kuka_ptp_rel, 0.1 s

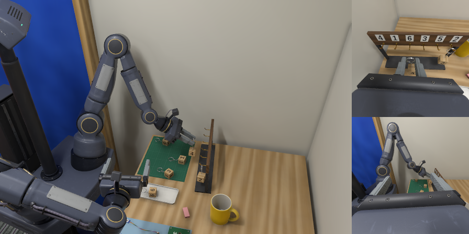R joints 12 28 15 92 54 92 64, 413 -51 1174, -33 94 -7, 94 33 1, 110. L joints 32 16 10 135 13 -35 143, 460 365 945, 78 25 -57, 25 -96 -9, 24. Torso joints 503. Camera 841 -616 1883, -33 72 -61, 91 41 -2

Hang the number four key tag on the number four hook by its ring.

L: PTP_REL {A1 2.39, A2 -0.27, A3 -1.39, A4 -1.01, A5 -3.75, A6 0.25, A7 -0.89}
L: GRIP(0.3)
